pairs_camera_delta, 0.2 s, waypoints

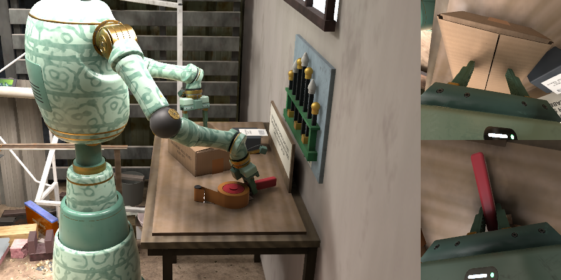R 146 172 1852, 32 79 52, 46 35 -82, 22. L -57 -53 2117, 7 98 20, 90 -15 40, 70. Base. Camera 1693, 2 -92 -38

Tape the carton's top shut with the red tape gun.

R: position x=+2 y=+1 z=-1 rotation rx=-0.7 ry=-0.3 rz=+0.7 grip=-22 | L: position x=+0 y=+5 z=+0 rotation rx=-0.4 ry=+0.0 rz=+0.0 grip=-1 | base forward=+0 left=+0 turn_left=+0.0
